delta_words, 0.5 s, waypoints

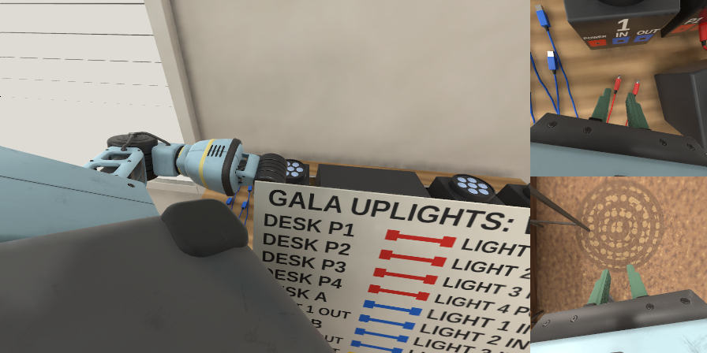R 559 381 -427, 32 95 6, 17 0 -99, 30. L 43 494 415, 15 95 26, 87 0 -49, 27. Base. Head 52 40. Camera 577, 0 64 77, 100 0 0

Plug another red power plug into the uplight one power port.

R right 0 L right 5 down 70 away 11 cw 1 B500500500
